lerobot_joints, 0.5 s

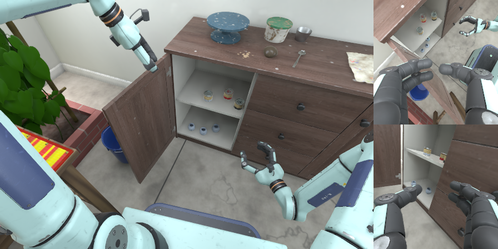R joints 25 63 -8 133 -19 -107 85, 566 -182 337, 86 49 -14, 50 -84 21, 64, tips 0 -44 176, 15 42 178, -15 42 178. L joints 10 8 10 92 -20 79 10, 575 251 725, 24 -39 -89, -82 -57 3, 12, tips 0 18 159, 15 -16 160, -15 -17 160. Torso joints 18. Camera 45 16 1099, 62 14 -77, 21 -98 0
{"right_j1.pos": 24.6, "right_j2.pos": 63.5, "right_j3.pos": -8.1, "right_j4.pos": 132.8, "right_j5.pos": -19.2, "right_j6.pos": -106.7, "right_j7.pos": 85.0, "right_grip.pos": 42, "right_thumb_x.pos": 0.0, "right_thumb_y.pos": -44.2, "right_thumb_z.pos": 176.5, "right_index_x.pos": 15.2, "right_index_y.pos": 42.4, "right_index_z.pos": 178.1, "right_middle_x.pos": -15.2, "right_middle_y.pos": 42.4, "right_middle_z.pos": 178.3, "left_j1.pos": 9.8, "left_j2.pos": 8.1, "left_j3.pos": 10.2, "left_j4.pos": 91.5, "left_j5.pos": -20.1, "left_j6.pos": 78.8, "left_j7.pos": 9.8, "left_grip.pos": 8, "left_thumb_x.pos": 0.0, "left_thumb_y.pos": 18.1, "left_thumb_z.pos": 158.6, "left_index_x.pos": 15.2, "left_index_y.pos": -16.1, "left_index_z.pos": 160.2, "left_middle_x.pos": -15.2, "left_middle_y.pos": -16.6, "left_middle_z.pos": 160.0, "t1.pos": 18.2}

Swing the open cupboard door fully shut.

{"right_j1.pos": 24.6, "right_j2.pos": 63.5, "right_j3.pos": -8.1, "right_j4.pos": 132.8, "right_j5.pos": -19.1, "right_j6.pos": -106.7, "right_j7.pos": 84.9, "right_grip.pos": 43, "right_thumb_x.pos": 0.0, "right_thumb_y.pos": -44.3, "right_thumb_z.pos": 176.5, "right_index_x.pos": 15.2, "right_index_y.pos": 42.7, "right_index_z.pos": 178.1, "right_middle_x.pos": -15.2, "right_middle_y.pos": 43.0, "right_middle_z.pos": 178.3, "left_j1.pos": 21.6, "left_j2.pos": 15.5, "left_j3.pos": 6.0, "left_j4.pos": 79.2, "left_j5.pos": -15.9, "left_j6.pos": 91.9, "left_j7.pos": -15.7, "left_grip.pos": 8, "left_thumb_x.pos": 0.0, "left_thumb_y.pos": 18.1, "left_thumb_z.pos": 158.7, "left_index_x.pos": 15.2, "left_index_y.pos": -15.9, "left_index_z.pos": 160.0, "left_middle_x.pos": -15.2, "left_middle_y.pos": -16.1, "left_middle_z.pos": 159.9, "t1.pos": 18.2}
